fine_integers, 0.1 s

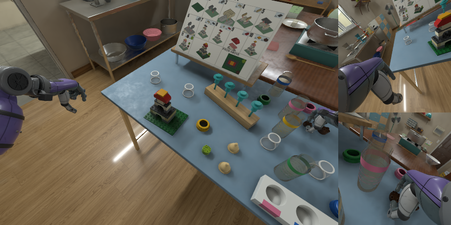R 513 -592 770, 5 7 -100, 84 -55 0, 15, tips 17 25 107, 17 67 108, 6 44 70, -10 41 62. L 531 340 888, 0 0 -100, -97 26 0, 27, tips 14 -18 124, 15 -76 125, 7 -43 74, -10 -41 66. Base. Head 0 52. Camera 158 0 1315, 61 0 -79, 0 -100 0
51347,-59217,77048,-27255,-14769,-1221,1501,1717,2543,10660,1730,6721,10764,614,4367,6966,-980,4110,6200,53147,33965,88784,19076,-24935,39,2675,1441,-1776,12432,1500,-7571,12510,651,-4331,7426,-982,-4067,6560,0,0,0,8,9085

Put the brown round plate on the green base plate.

51348,-59215,78948,-27250,-14763,-1244,28,1717,3243,10360,1829,5921,10464,614,4367,6666,-980,4110,5900,53123,33970,88762,19077,-24936,38,2682,1450,-1740,12432,1500,-7582,12486,652,-4332,7438,-987,-4102,6548,11,-9,-2,-14,9058
